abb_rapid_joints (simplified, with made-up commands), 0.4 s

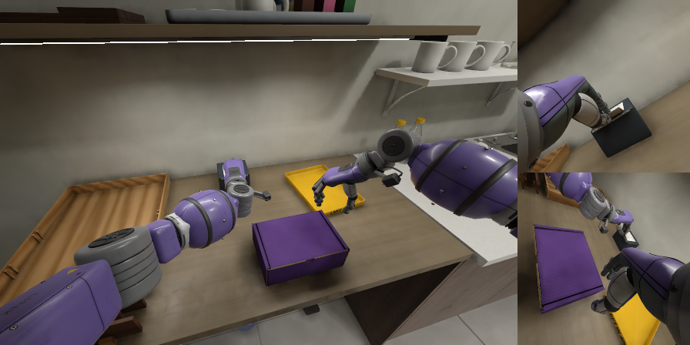R joints 74 52 -61 85 91 -66 -32, 516 -223 134, -3 -4 -100, 54 84 -5, 56, tips 15 12 124, 21 82 126, 4 83 125, -12 83 122. L joints 70 6 -77 47 -29 -51 100, 725 56 98, 69 14 -71, -69 -13 -71, 0, tips 15 -37 125, 21 -52 126, 4 -52 126, -12 -51 122. Torso joints 528. Base. Camera 105 -4 532, 82 -3 -57, -4 -100 0
T_ROB_R: MoveAbsJ [74.2,51.9,-61.4,85.1,90.9,-66.2,-31.7], v10, fine, tool0;
T_ROB_R: g_MoveTo 55.9;
T_ROB_R: Set_thumb [15.1,11.5,124.4];
T_ROB_R: Set_index [21.2,82.2,125.5];
T_ROB_R: Set_middle [4.2,82.6,125.5];
T_ROB_R: Set_ring [-12.2,82.7,121.5];
T_ROB_L: MoveAbsJ [70.3,5.5,-77.1,46.9,-28.7,-51.4,100.5], v10, fine, tool0;
T_ROB_L: g_MoveTo 0.0;
T_ROB_L: Set_thumb [15.1,-37.5,125.0];
T_ROB_L: Set_index [20.9,-51.5,125.6];
T_ROB_L: Set_middle [4.1,-51.8,126.0];
T_ROB_L: Set_ring [-12.3,-51.4,121.8];
Set_torso [528.2];
Set_base [0.0,0.0,0.0];

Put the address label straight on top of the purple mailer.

T_ROB_R: g_MoveTo 56.3;
T_ROB_R: Set_thumb [15.3,11.3,124.4];
T_ROB_R: Set_index [21.2,82.0,125.5];
T_ROB_R: Set_middle [4.1,82.6,125.5];
T_ROB_R: Set_ring [-12.3,82.6,121.5];
T_ROB_L: MoveAbsJ [70.1,7.1,-79.3,50.8,-36.7,-56.1,106.4], v80, fine, tool0;
T_ROB_L: Set_thumb [17.1,-58.9,116.1];
T_ROB_L: Set_index [19.9,-38.7,120.6];
T_ROB_L: Set_middle [4.0,-43.9,122.1];
T_ROB_L: Set_ring [-12.3,-46.5,121.8];
Set_base [0.0,-0.1,0.0];
